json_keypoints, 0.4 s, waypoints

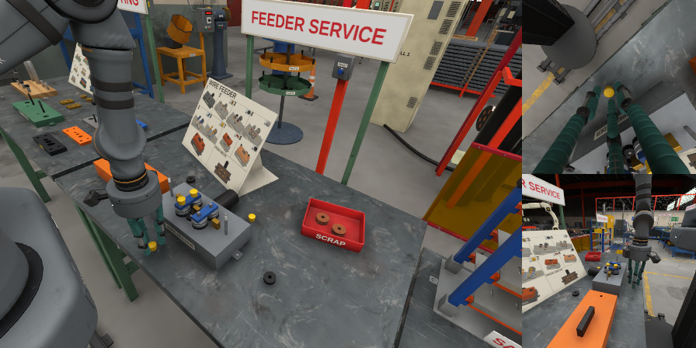R 299 173 846, 0 0 -100, -13 99 0, 32. Base. Camera 178 -286 1385, 60 53 -60, 70 -71 7
{"arm": {"points": [298.4, 173.3, 965.6, 301.9, 147.4, 845.6, 295.4, 199.1, 845.6]}, "base": [0.0, 0.0, 0.000]}

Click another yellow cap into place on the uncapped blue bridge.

{"arm": {"points": [298.5, 173.3, 955.7, 302.3, 147.4, 835.7, 295.7, 199.1, 835.7]}, "base": [0.0, -0.1, 0.000]}
